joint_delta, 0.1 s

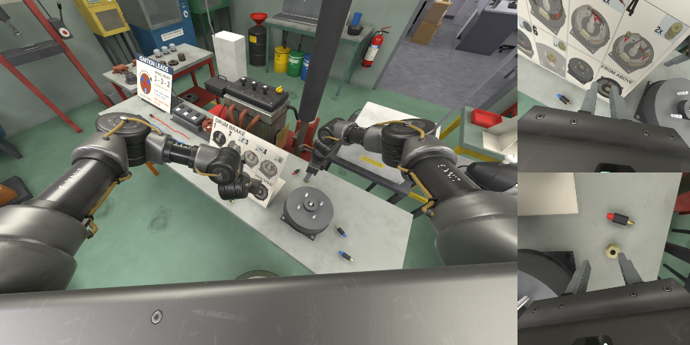R joints 75 24 -111 56 -55 7 -116, 610 -278 79, 3 10 -99, 88 -47 -2, 50. L joints 79 9 -111 108 -57 -56 -22, 513 6 189, 60 -23 -77, -37 -93 0, 22. Torso joints 897. Base. Camera 123 -4 784, 59 -3 -81, -5 -100 0

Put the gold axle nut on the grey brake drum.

R487448471399486525486500 L496496498496496492506500 B500500500
